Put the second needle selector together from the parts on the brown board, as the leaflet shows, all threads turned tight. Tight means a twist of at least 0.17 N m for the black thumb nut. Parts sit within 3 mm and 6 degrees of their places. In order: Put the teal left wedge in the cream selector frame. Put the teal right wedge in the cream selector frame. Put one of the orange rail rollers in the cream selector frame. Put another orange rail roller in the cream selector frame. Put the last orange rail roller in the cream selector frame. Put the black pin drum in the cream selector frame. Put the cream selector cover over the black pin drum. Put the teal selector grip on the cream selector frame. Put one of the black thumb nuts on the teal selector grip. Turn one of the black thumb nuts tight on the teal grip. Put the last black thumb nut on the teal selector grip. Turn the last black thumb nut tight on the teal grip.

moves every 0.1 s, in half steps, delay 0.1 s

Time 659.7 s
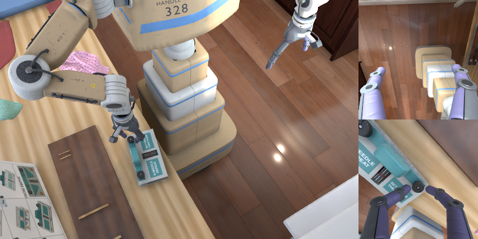C560 R456752378500600500403500524029t500477646i500522647e410658371 L586702425500600500413500450126t500575646i500426647e613613470

R500502502500480500500
hold
hold
hold
Rt500506500i500494500
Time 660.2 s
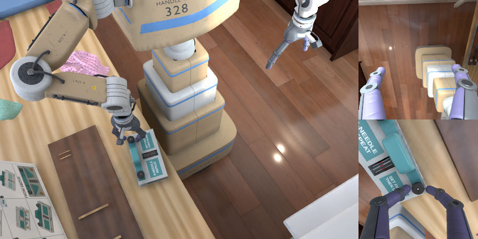C560 R456752378500600500401500515029t500477646i500522647e410658371 L586702425500600500413500450126t500575646i500426647e613613470

hold
R500496500t500506500
Rt500502499i500499499
Rt500512495i500483493
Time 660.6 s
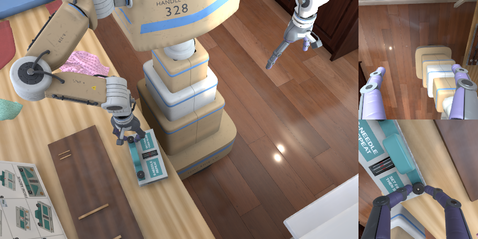C560 R456752377500600500401500515020t500482646i500519647e410658371 L587702425500600500413500450126t500575646i500426647e613613470

Rt500522490i500468484
Rt500529485i500459476
R502496502
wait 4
R502496502500516500500e506494497
R502496502500546500500
